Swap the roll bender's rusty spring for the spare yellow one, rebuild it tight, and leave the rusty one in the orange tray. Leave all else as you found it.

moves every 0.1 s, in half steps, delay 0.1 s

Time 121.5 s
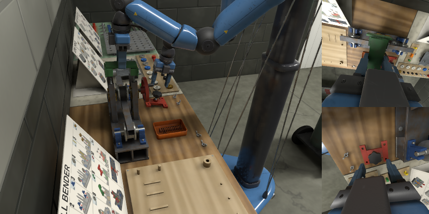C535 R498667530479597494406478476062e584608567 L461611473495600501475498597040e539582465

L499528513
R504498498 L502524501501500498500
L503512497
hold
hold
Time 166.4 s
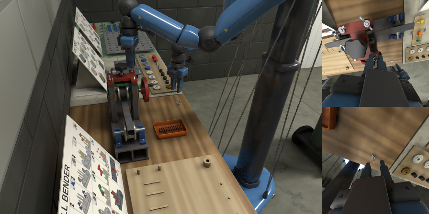C535 R521675531500600500424500565029e589607571 L469620489500600500516500599015e543585472

hold
R502504501
hold
hold
hold
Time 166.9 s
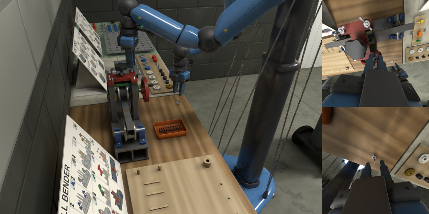C535 R523679532500600500424500565029e591607572 L469620489500600500516500599015e543585472

L500504500
L500508500
L502512501
L502512501
L500510500
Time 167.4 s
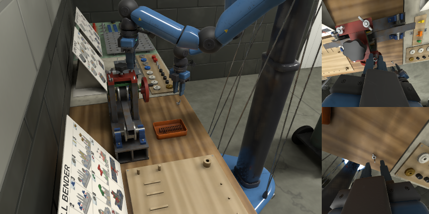C535 R523678532500600500424500565029e591607572 L469622490500600500516500599015e544586472

L500510500
L500512500
hold
hold
R500512500 L499502502500530500500
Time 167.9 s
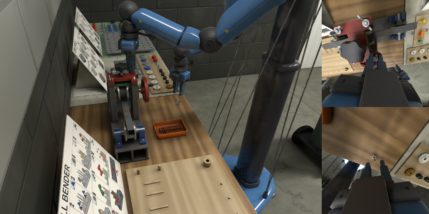C535 R523678532500600500424500565029e591607572 L469624489500600500516500599015e544586472

R501524498 L499502502500558500500
R500532497500498500500 L499502502500568500500
R501538498 L499502502500564500515
R501542498 L499502502500540500500
R501540498
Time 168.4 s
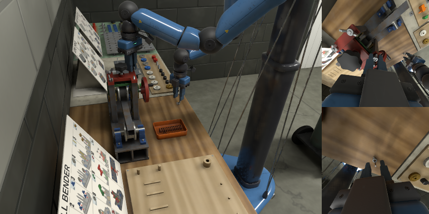C535 R524687531500600500423500564029e590607571 L469624489500600500561500579015e544586472

R501534498
R501526498 L500500500
R501514498
R501504498500500500471
hold
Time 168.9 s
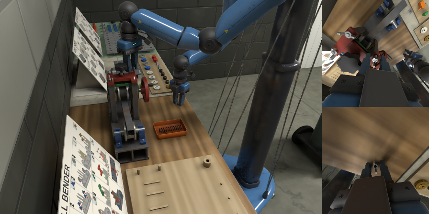C535 R524694531500600500423500564029e588608570 L469625490500600500563500578030e544586472

hold
hold
hold
hold
R502496501
R500484500
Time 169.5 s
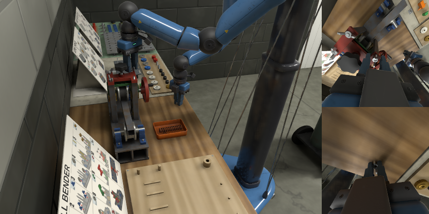C535 R524694531500600500423500564015e588608570 L469625490500600500563500578030e544586472

R500470500 L502498501499500502508
R499458502 L505498504500500506500
R493450505500498500500 L504496511502500510500
R477440509499494504500 L488498532502500507500
R460430513499492507500 L477500551
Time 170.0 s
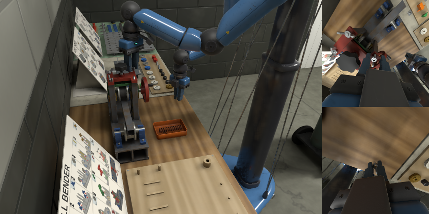C535 R523685531500600500423500564015e590607571 L469624491496600501563502578034e546588472

R446418517501488508500 L504500551
R438410520499486510500 L539500531
R438404520499488510500 L563500494
R440402520501488511500 L566498457
R442402518501486511500 L538498441
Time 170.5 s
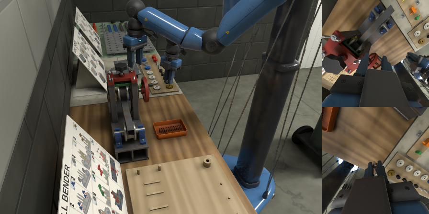C535 R508662536492600498417494555015e587608568 L473624499495600501563503578038e550590475

R440404517501486511500 L500500442
R436406519501486511500 L457500470
R435408520499488510500 L429502505
R438414520501488508500 L435500541
R443422520501488508500 L461500564
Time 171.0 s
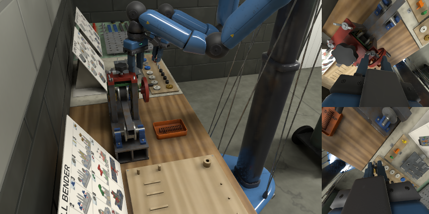C535 R492634541481598496411485544015e574608563 L471624489495600501563502578038e548589472

R461440514499492507500 L508498555
R481462507499496507500 L548496531
R496480502 L569496491
R503492500500500503500 L571498455
L537500439
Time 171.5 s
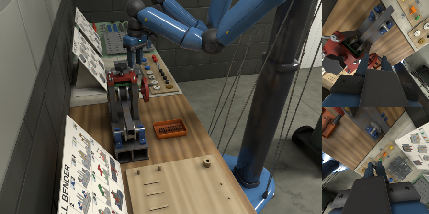C535 R482621545475597494410479538015e562607561 L474624499495600501563503578038e550590475

L492500442
L451502474
L431502509
L441500544
L466498563
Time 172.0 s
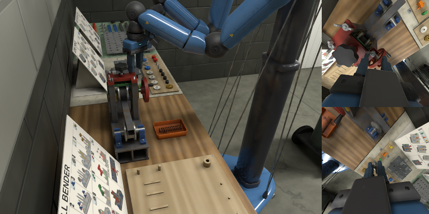C535 R482620544475597494410479538015e563607561 L471624490495600501563502578038e548589472

L512498553
L550498528
L569498488
L565498453
L532500438
